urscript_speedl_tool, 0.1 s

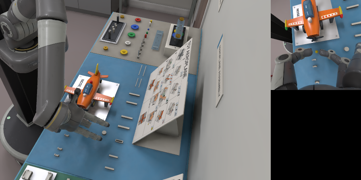R -180 823 577, 9 82 56, 89 18 -41, 19, tips 0 -22 158, 30 124 157, 0 20 160, -30 125 157. Base. Camera 887, 5 75 66, 100 -7 0

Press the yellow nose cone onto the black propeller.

speedl(in_tool([-0.010, 0.001, 0.027, -0.27, -1.01, 0.43]), a=5)
rq_move(225)
set_thumb([0.000, 0.000, 0.000])
set_index([0.000, 0.000, 0.000])
set_middle([0.000, 0.000, 0.000])
set_ring([0.000, 0.000, 0.000])
set_base([0.000, 0.000, 0.00])
